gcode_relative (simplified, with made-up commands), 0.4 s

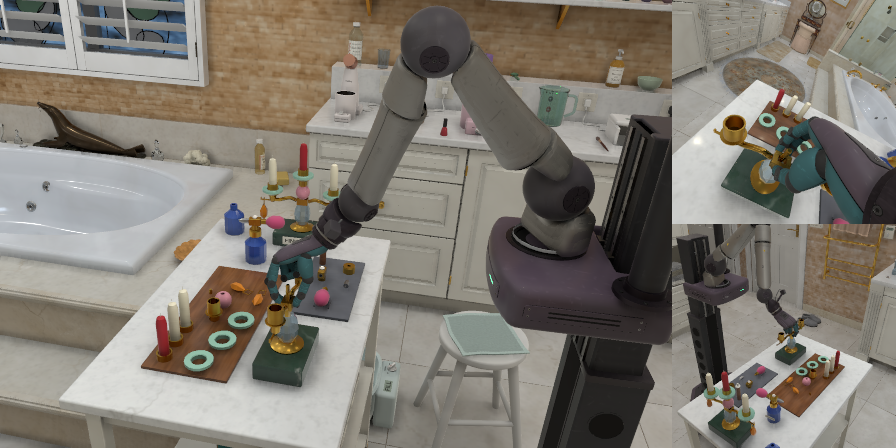R 523 44 969, 3 25 -97, 100 -4 2, 17, tips 15 32 124, 24 63 125, 6 63 125, -10 42 56, -22 42 51. Base. Camera 311 981 1602, 12 -89 -44, -99 -15 4

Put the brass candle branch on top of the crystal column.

G91 G1 X0.0 Y0.0 Z0.0 A0.0 B0.0 C0.0 S1.9
M100 (thumb) 1.1 -0.8 0.5
M100 (index) -0.9 -0.4 -0.9
